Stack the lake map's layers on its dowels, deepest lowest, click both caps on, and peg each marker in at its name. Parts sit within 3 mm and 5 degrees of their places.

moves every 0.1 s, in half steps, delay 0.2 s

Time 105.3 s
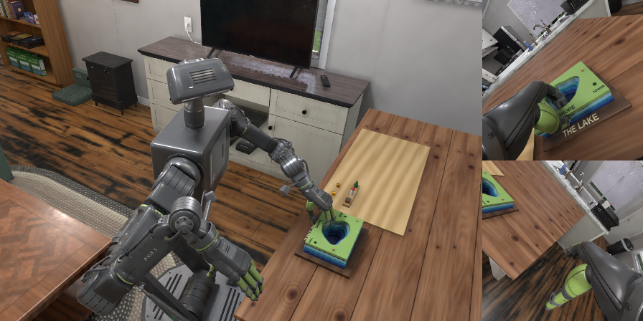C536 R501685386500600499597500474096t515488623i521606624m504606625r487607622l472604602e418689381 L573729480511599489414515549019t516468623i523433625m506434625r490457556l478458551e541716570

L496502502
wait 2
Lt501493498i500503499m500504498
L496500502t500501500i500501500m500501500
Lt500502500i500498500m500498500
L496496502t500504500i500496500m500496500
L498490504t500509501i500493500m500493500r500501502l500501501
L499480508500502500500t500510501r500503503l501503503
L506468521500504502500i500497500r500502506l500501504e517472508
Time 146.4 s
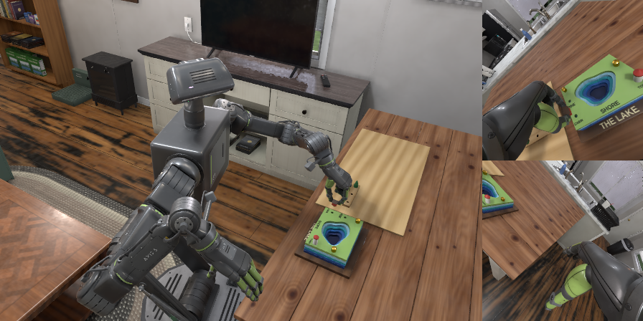C536 R501685386500600499597500474096t515488623i521606624m504606625r487607622l472604602e418689381 L587717494500600499413500549006t515467624i515437625m506455563r490458556l478458551e548699578

L496506502
L496504502
hold
hold
hold
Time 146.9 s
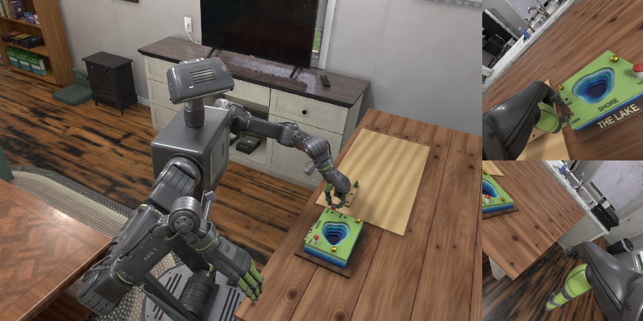C536 R501685386500600499597500474096t515488623i521606624m504606625r487607622l472604602e418689381 L587720494500600499413500549006t515467624i515437625m506455563r490458556l478458551e547701579

hold
L498500502
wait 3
L494508501498500500500
L494514501496498498500
L496514504
L496512504
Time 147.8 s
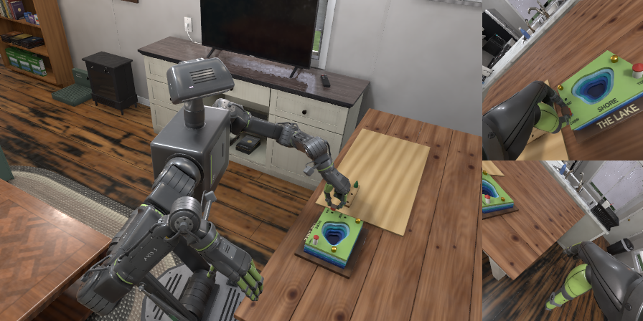C536 R501685386500600499597500474096t515488623i521606624m504606625r487607622l472604602e418689381 L587721494500600499413501550006t515467624i515437625m506455563r490458556l478458551e547701579

L496512502
L496512502
L498512502
L498510502
hold
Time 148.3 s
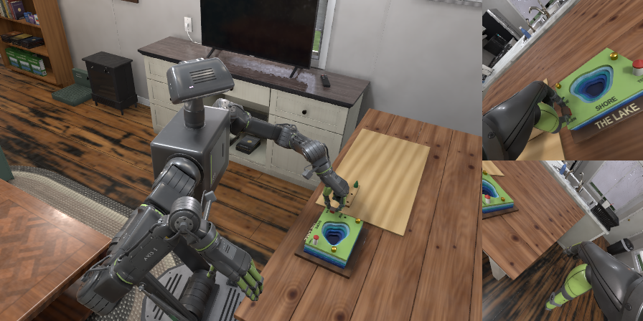C536 R501685386500600499597500474096t515488623i521606624m504606625r487607622l472604602e418689381 L587725494501600497413502549006t515467624i515437625m506455563r490458556l478458551e546703580

hold
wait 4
Lt501494498i501506498
L496498504t501500500i500501500
Lt500502500i500498500
L498498502t500504500i500496500
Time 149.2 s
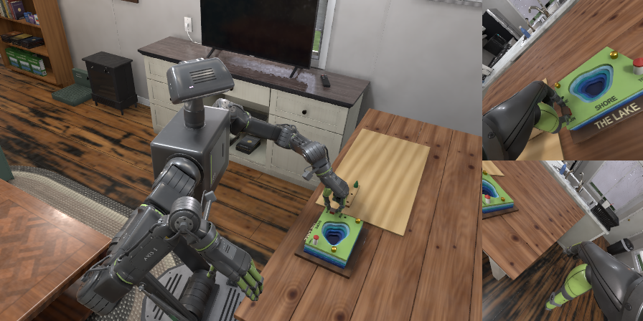C536 R501685386500600499597500474096t515488623i521606624m504606625r487607622l472604602e418689381 L587725494501600498413502549006t515467624i515436625m506455563r490458556l478458551e545704580

L498498502t500509500i500493500m500500502r500501502l500501501
L496496502m500500506r500503503l501503503
L496490502i500497500r500501506l500501504
L498480502m500500506l500501503
L498466504m500501505r500500503l501501505
